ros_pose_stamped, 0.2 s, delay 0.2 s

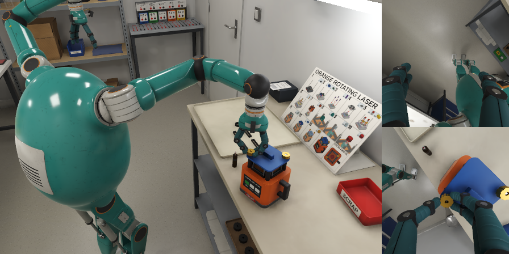R 220 -595 184, 0 0 -100, 36 -93 0, 16, tips 0 -17 145, 12 17 146, -12 16 146. L 299 301 391, 0 0 -100, 0 -100 0, 126, tips 0 75 145, 12 -74 147, -12 -74 147. Base. Camera -486 -869 772, 67 49 -55, 57 -82 -3
right_pose: {position: {x: 0.2195, y: -0.5950, z: 0.1837}, orientation: {x: 0.983, y: 0.184, z: -0.001, w: 0.000}}
right_gripper: {position: 0.0163}
right_thumb: {thumb_x: 0.0000, thumb_y: -0.0169, thumb_z: 0.1452}
right_index: {index_x: 0.0115, index_y: 0.0169, index_z: 0.1463}
right_middle: {middle_x: -0.0115, middle_y: 0.0162, middle_z: 0.1463}
left_pose: {position: {x: 0.2995, y: 0.3006, z: 0.3910}, orientation: {x: 1.000, y: 0.000, z: 0.000, w: 0.001}}
left_gripper: {position: 0.1261}
left_thumb: {thumb_x: 0.0000, thumb_y: 0.0751, thumb_z: 0.1454}
left_index: {index_x: 0.0115, index_y: -0.0741, index_z: 0.1465}
left_middle: {middle_x: -0.0115, middle_y: -0.0741, middle_z: 0.1465}
base: {forward: 0.0000, left: 0.0000, turn_left: 0.000}

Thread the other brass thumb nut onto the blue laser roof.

right_pose: {position: {x: 0.2204, y: -0.5946, z: 0.1831}, orientation: {x: 0.994, y: -0.109, z: -0.001, w: 0.000}}
right_gripper: {position: 0.0024}
right_thumb: {thumb_x: 0.0000, thumb_y: -0.0165, thumb_z: 0.1447}
right_index: {index_x: 0.0115, index_y: 0.0163, index_z: 0.1458}
right_middle: {middle_x: -0.0115, middle_y: 0.0156, middle_z: 0.1458}
left_pose: {position: {x: 0.2999, y: 0.3003, z: 0.3907}, orientation: {x: 1.000, y: 0.000, z: -0.001, w: 0.001}}
base: {forward: -0.0001, left: 0.0000, turn_left: 0.000}
